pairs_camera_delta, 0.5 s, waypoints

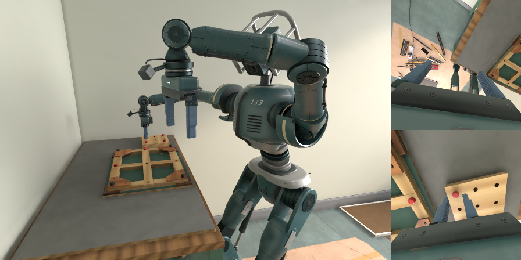R -293 35 1499, 1 96 28, -22 -27 94, 32. L -37 -9 615, 1 96 28, -47 -24 85, 110. Base. Camera 529, -1 -96 -28

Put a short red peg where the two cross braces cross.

R: position x=+0 y=+29 z=+8 rotation rx=+0.1 ry=+0.0 rz=-0.1 | base forward=+0 left=+0 turn_left=+0.0
